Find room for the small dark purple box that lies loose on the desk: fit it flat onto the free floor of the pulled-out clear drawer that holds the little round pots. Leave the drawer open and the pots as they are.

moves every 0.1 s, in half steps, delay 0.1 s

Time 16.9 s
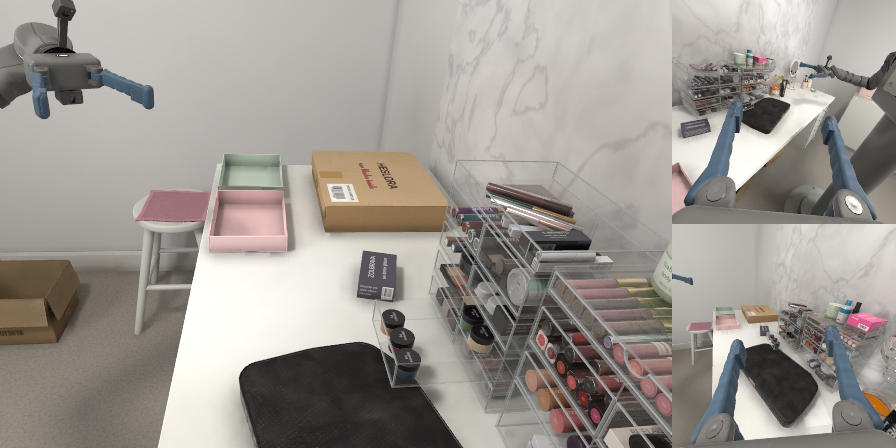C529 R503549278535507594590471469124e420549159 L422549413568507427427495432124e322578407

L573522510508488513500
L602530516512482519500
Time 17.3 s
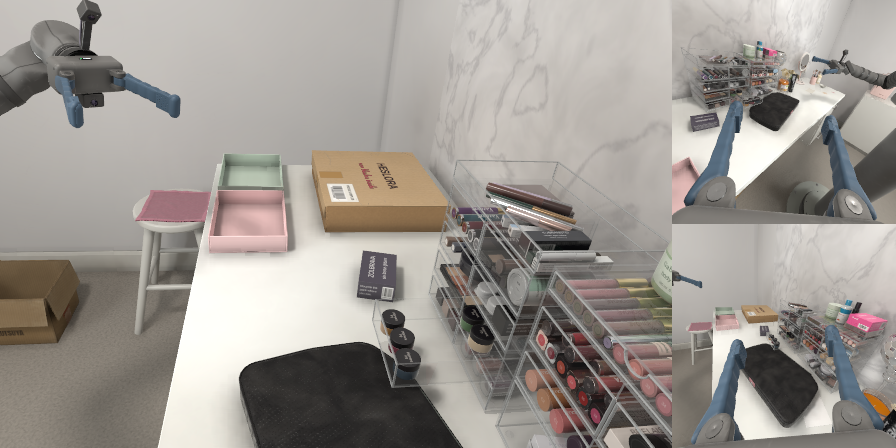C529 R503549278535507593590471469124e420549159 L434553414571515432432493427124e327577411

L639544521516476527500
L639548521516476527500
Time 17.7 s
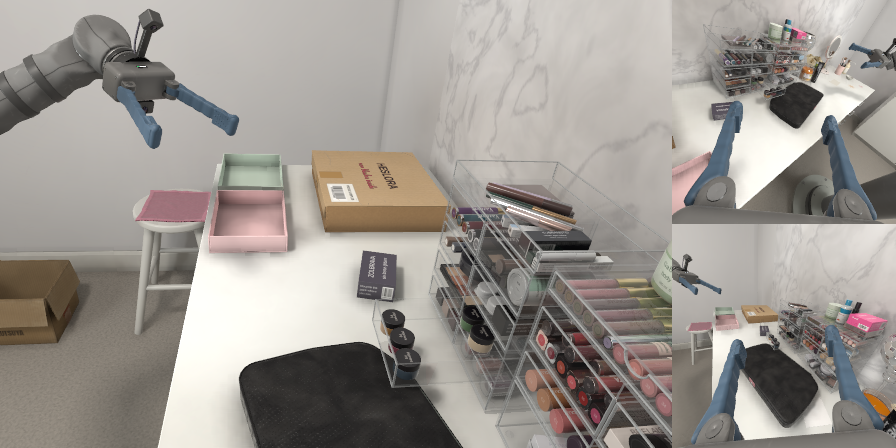C529 R503549278535507593590471468124e420549159 L457560417575532442442490419124e339574418

L634554521517474525500e598486521
L634558521516474527500e604482517
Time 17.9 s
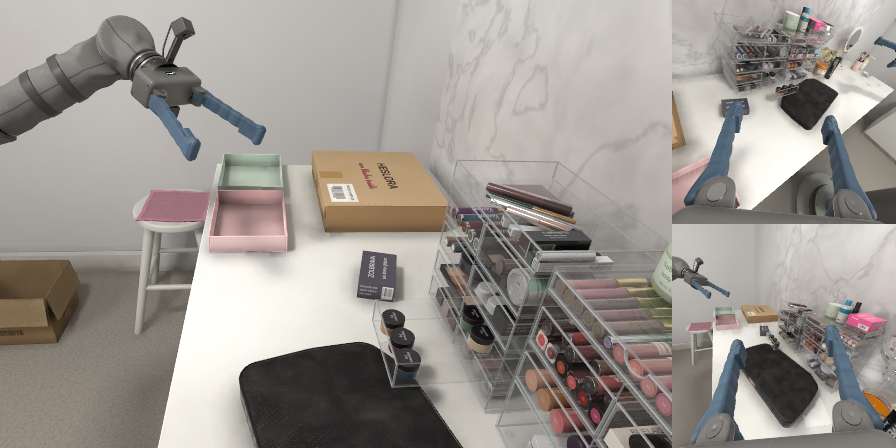C529 R503549278535507593590471468124e420549159 L468564419576540449449489415124e347573420

L631560520516474527500e609482510
L629564519518474527500e613482503
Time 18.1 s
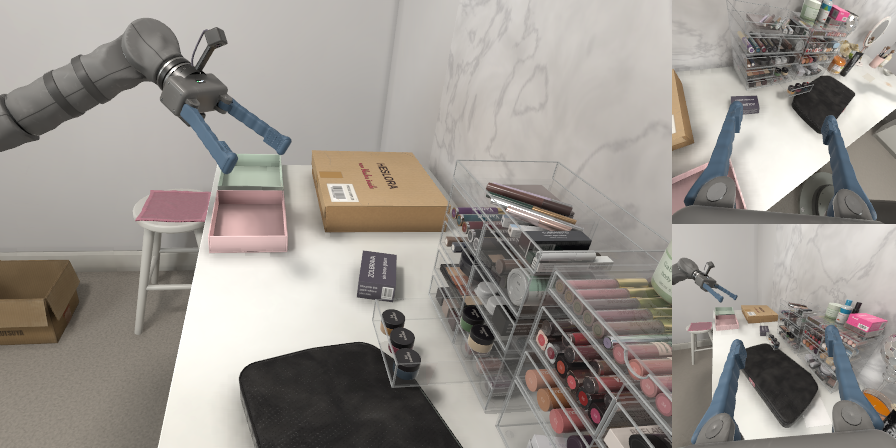C529 R503549278535507593590471468124e420549159 L479569421576548456455490411124e355571422

L628570517518474527500e615484493
L626576516519476526500e617482486
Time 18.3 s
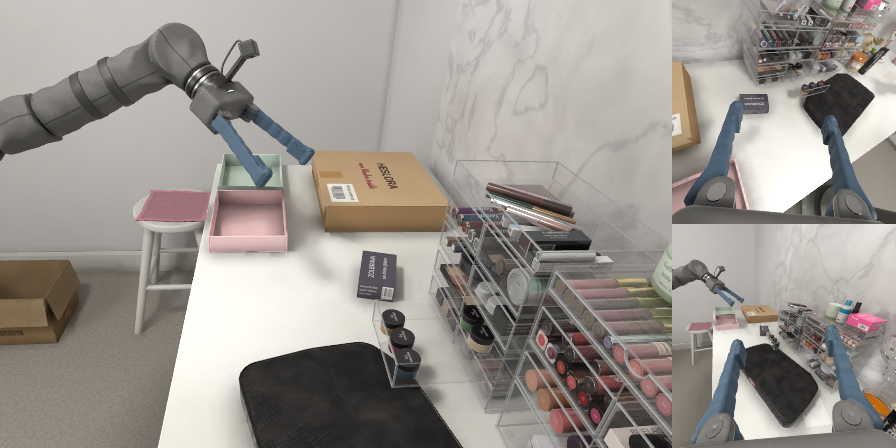C529 R503549278535507593590471468124e420549159 L490574422575556463462490408124e365570423

L620584514517476525500e617484475
L614590514517476525500e616484466
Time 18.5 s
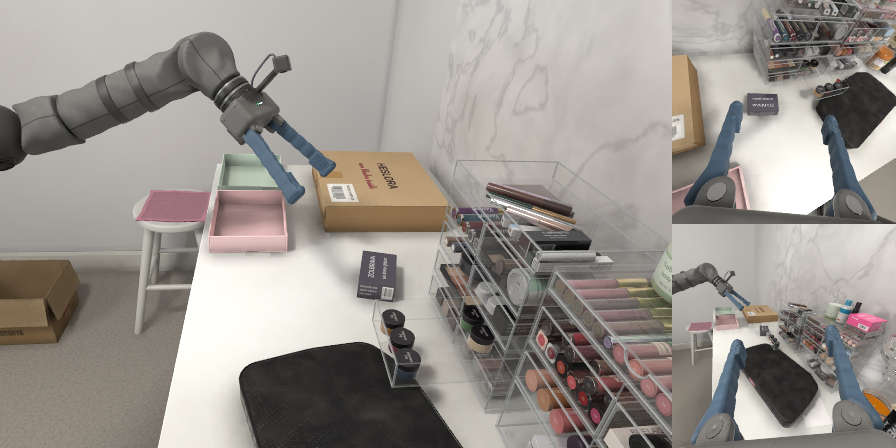C529 R503549278535507593590471468124e420549159 L500581423572563471469492405124e374568422

L600594509517476525500e604478468
L587596507515478524500e591472475
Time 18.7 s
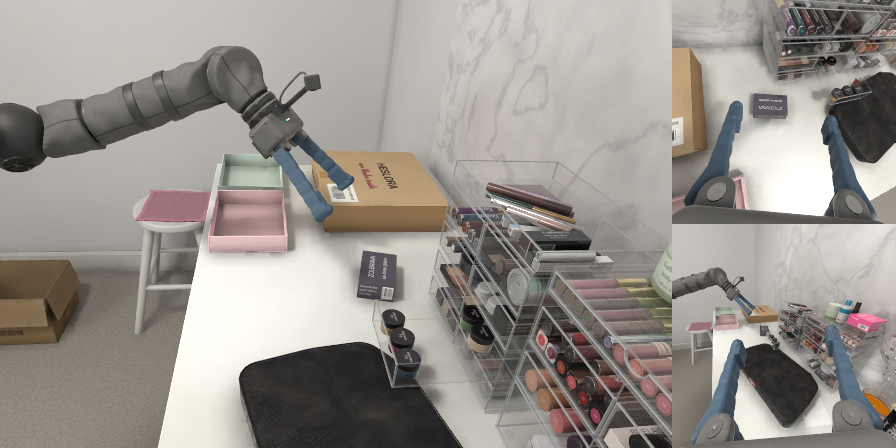C529 R503549278535507593590471468124e420549159 L509588425569569478475494403124e384567420

L564586505514480522500e569470484
L543570504511484517500e549478487
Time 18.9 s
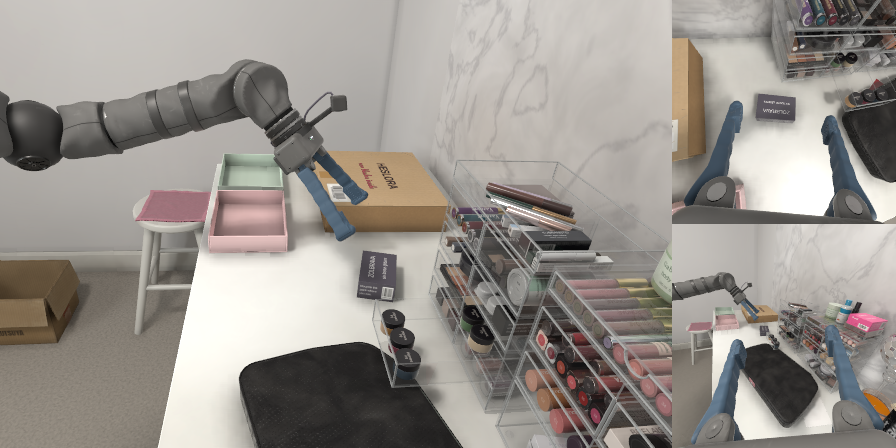C529 R503549278535507593590471468124e420549159 L516596425565574485481497402124e392565417

L525548502e530486492
L513530500504494506500e516492497
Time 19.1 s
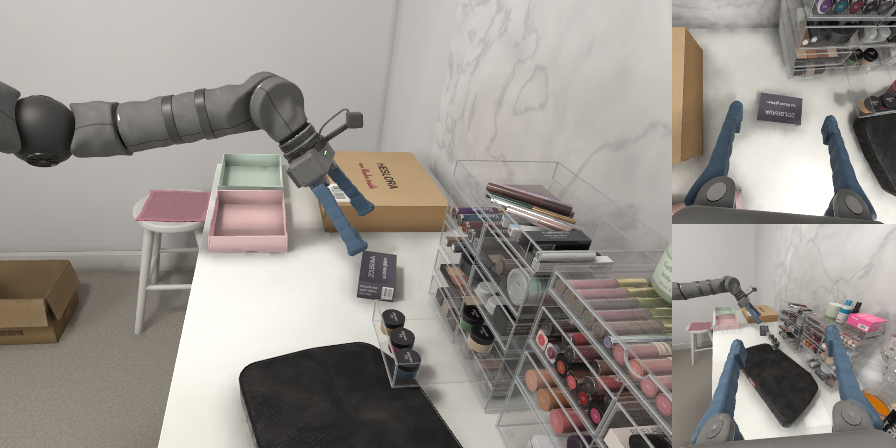C529 R503549278535507593590471469124e420549159 L520602425562578490486499401124e397562416

L506516500e506494500
hold
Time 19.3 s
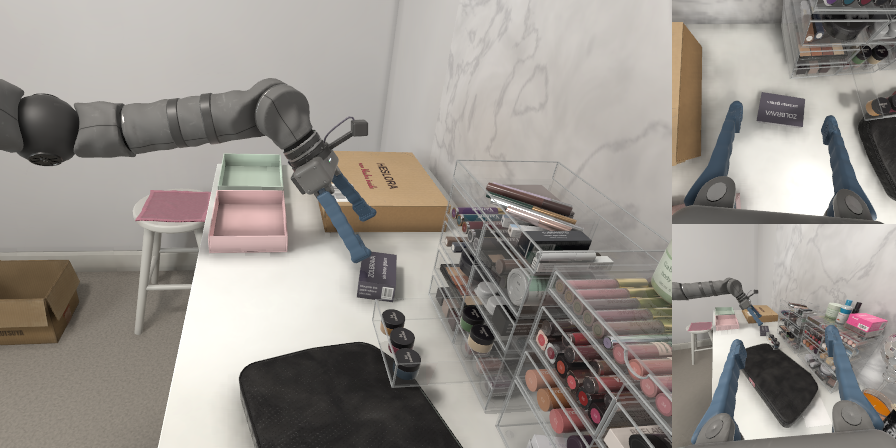C529 R503549278535507594590471469124e420549159 L521604425561579492487500401124e399561416

hold
hold
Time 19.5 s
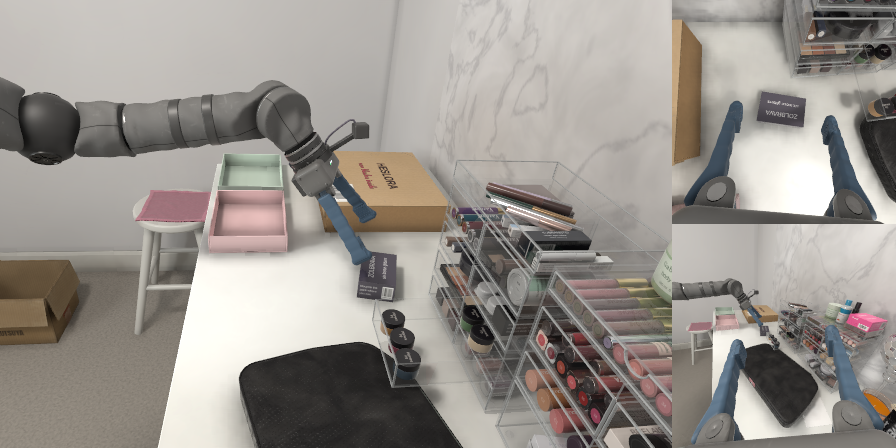C529 R503549278535507594590471469124e420549159 L521605425561579492488500401124e399561416

L502502501500500500496
L506518500
L511540500500500500492
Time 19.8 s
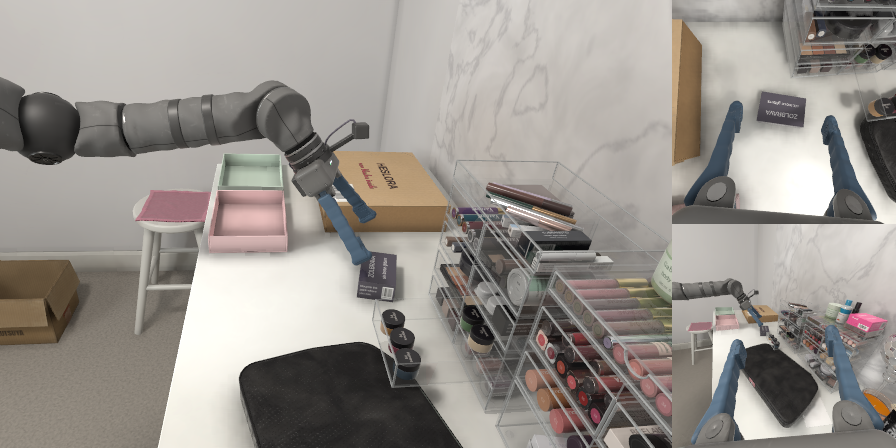C529 R503549278535507594590471469124e420549159 L521605425561579492488500401124e399561416

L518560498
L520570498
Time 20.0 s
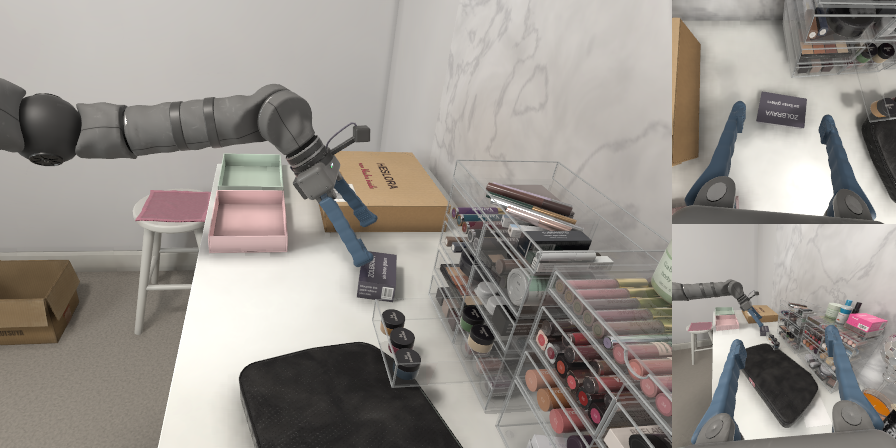C529 R503549278535507594590471469124e420549159 L522607425561579492488500401116e400561415

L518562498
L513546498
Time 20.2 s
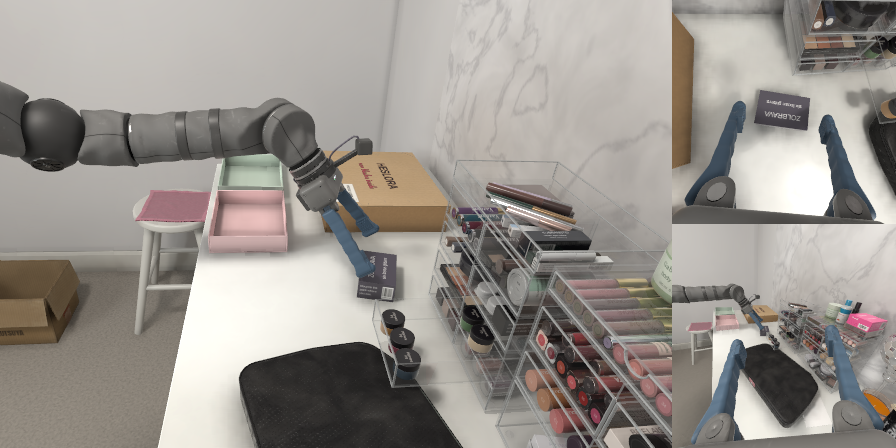C529 R503549278535507594590471469124e420549159 L523613425561579492488500401116e402563412

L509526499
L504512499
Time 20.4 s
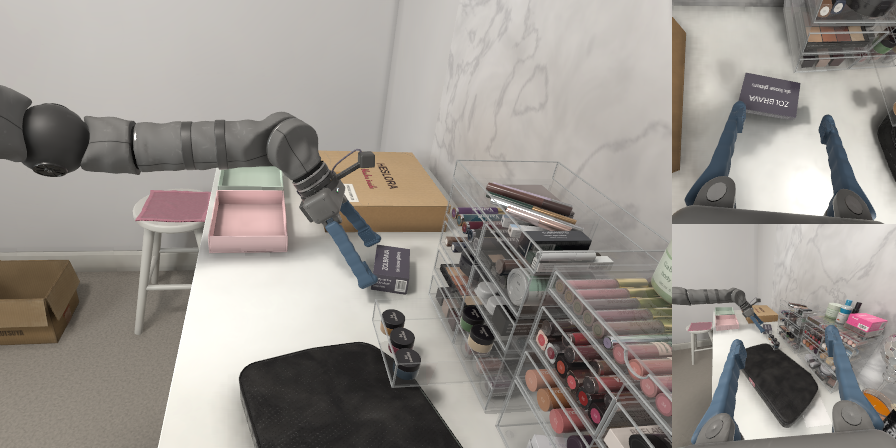C529 R503549278535507593590471469124e420549159 L525617425561579492488500401116e404563410

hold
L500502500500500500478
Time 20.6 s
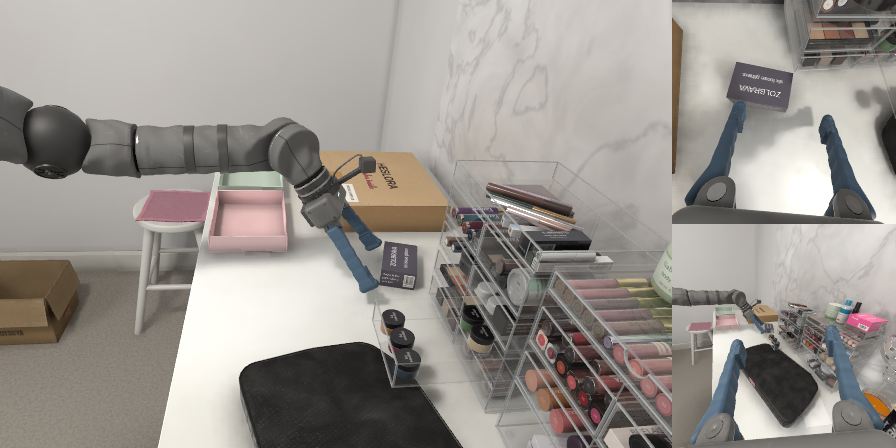C529 R503549278535507594590471469124e420549159 L525619425561579492488500401116e404563410

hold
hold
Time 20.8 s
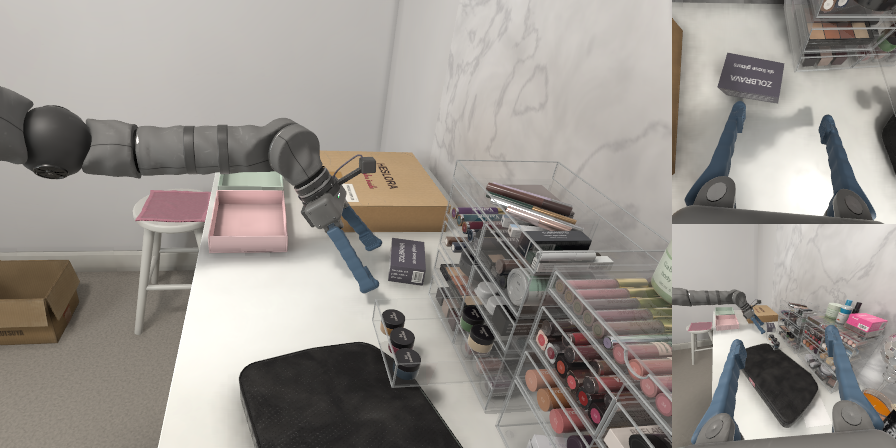C529 R503549278535507594590471469124e420549159 L525619425561579492488500401116e405563409

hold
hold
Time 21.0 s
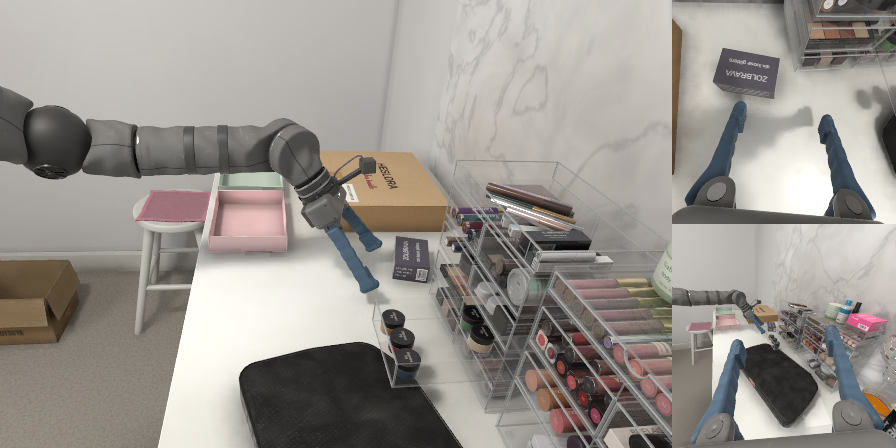C529 R503549278535507594590471469124e420549159 L525619425561579492488500401105e405564409

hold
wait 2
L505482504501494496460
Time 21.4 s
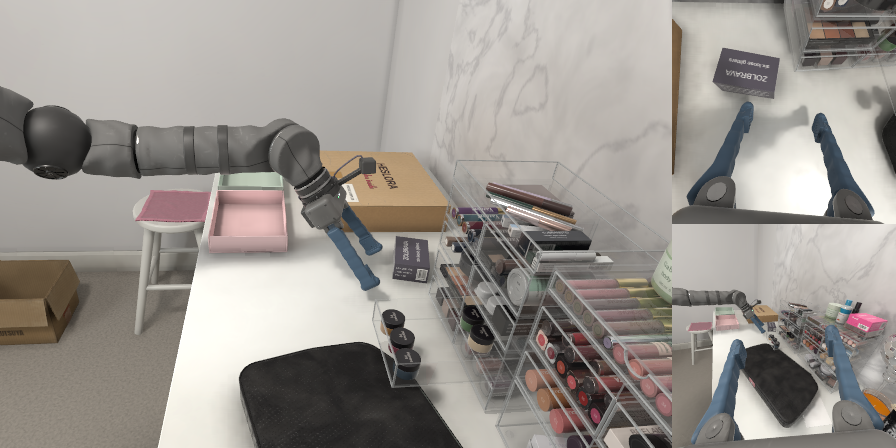C529 R503549278535507594590471469124e420549159 L525619425561579492488500401094e405564409

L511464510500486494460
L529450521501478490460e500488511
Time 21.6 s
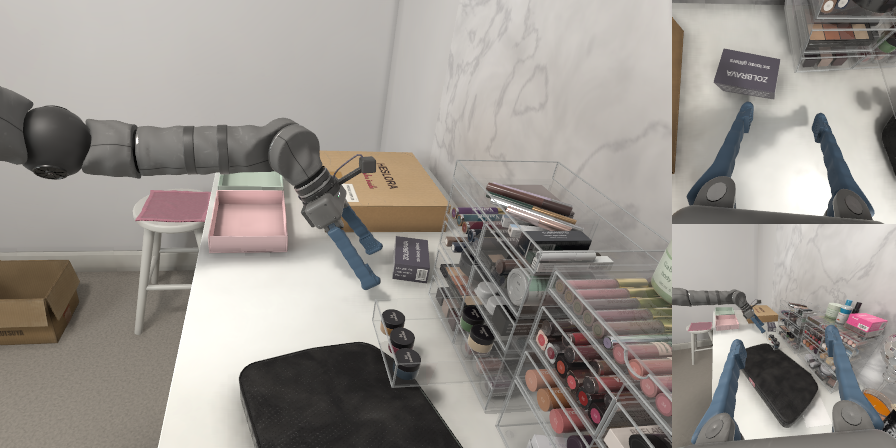C529 R503549278535507594590471469124e420549159 L526618425562578493489500401094e404564409

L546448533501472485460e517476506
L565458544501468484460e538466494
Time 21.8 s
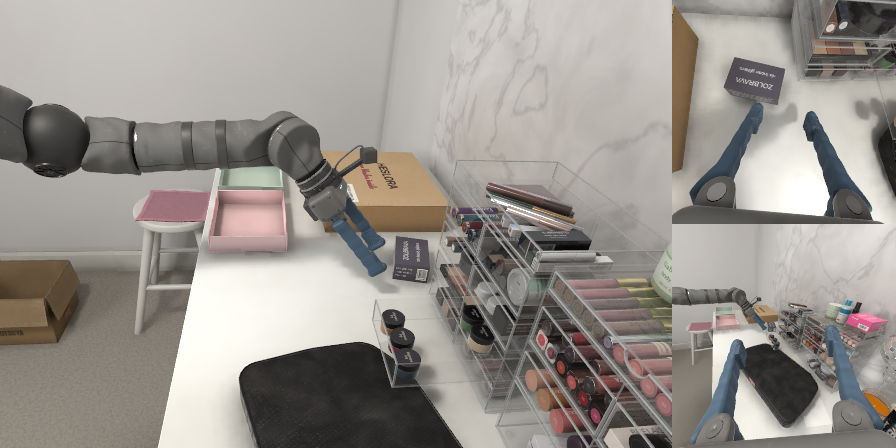C529 R503549278535507594590471469124e420549159 L528614427564577498496500400051e404563410

L577472552501466484469e556462479
L580492555501466484500e573460462
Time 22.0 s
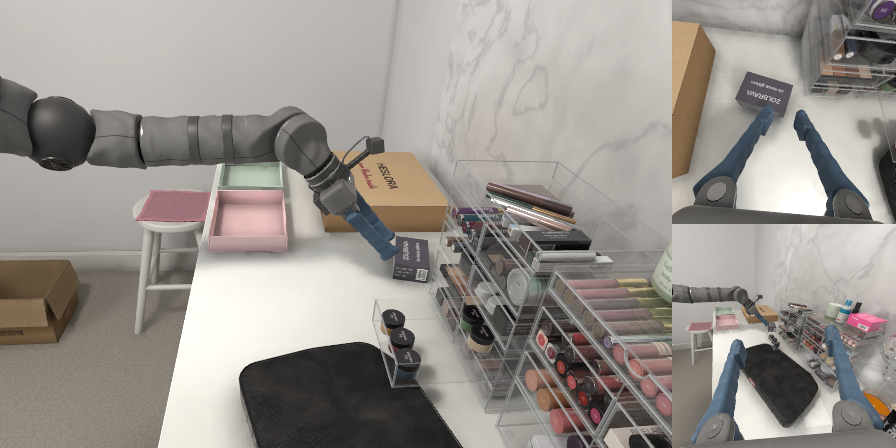C529 R503549278535507594590471469124e420549159 L533610431568574504505501400021e406561410

L576510554501468484500e580456447
L558526541502476488500e574458445
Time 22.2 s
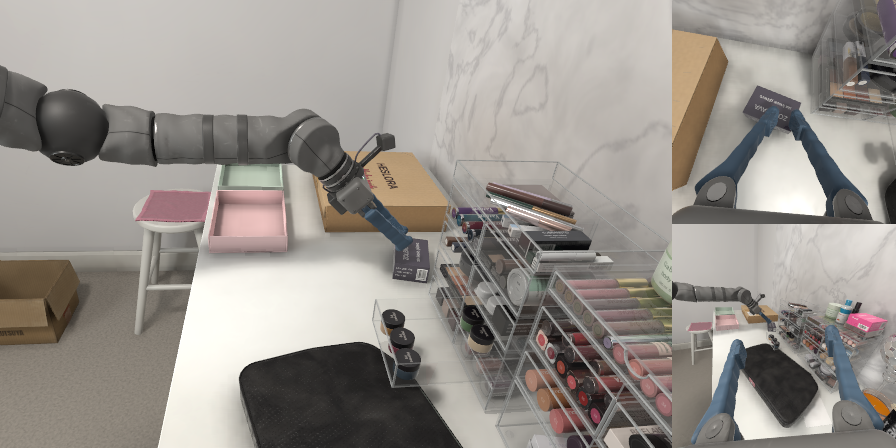C529 R503549278535507593590471468124e420549159 L540609435570570511515500401018e412557408

L537536528501486492500
L518534515501492496500
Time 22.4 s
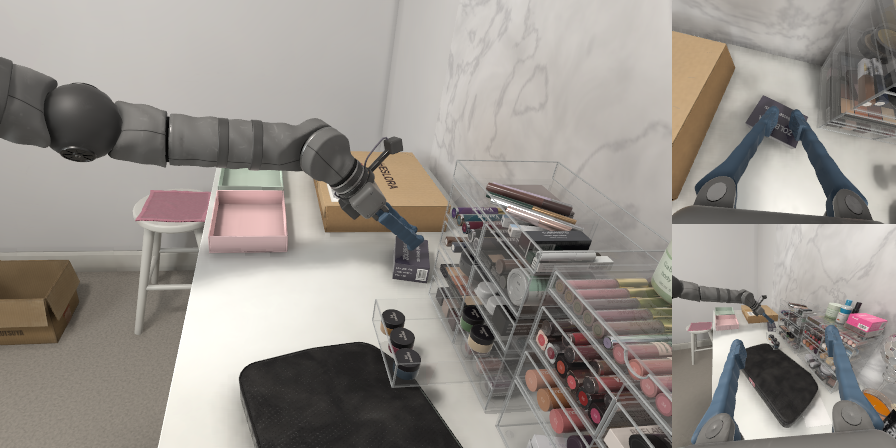C529 R503549278535507593590471468124e420549159 L545612439572568515521500402018e419553403

L506530506
L489518494
